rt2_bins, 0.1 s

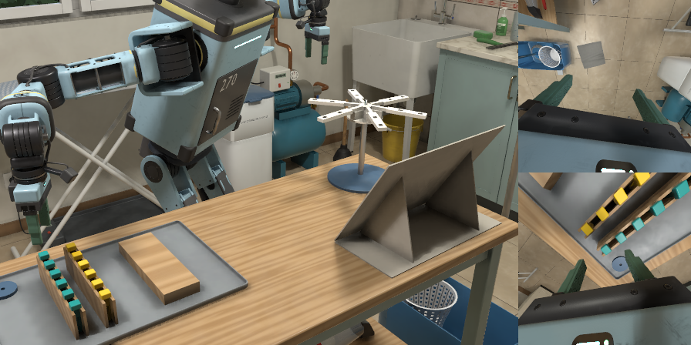R 19 -747 135, 1 0 -100, 54 -84 0, 70. L 162 539 238, 0 0 -100, -77 64 0, 110. Base. Camera 911 -1512 770, -39 82 -42, 90 43 0

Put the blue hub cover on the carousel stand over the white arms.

0 115 113 118 128 129 125 83 128 128 128 128 128 128 0 128 128 128
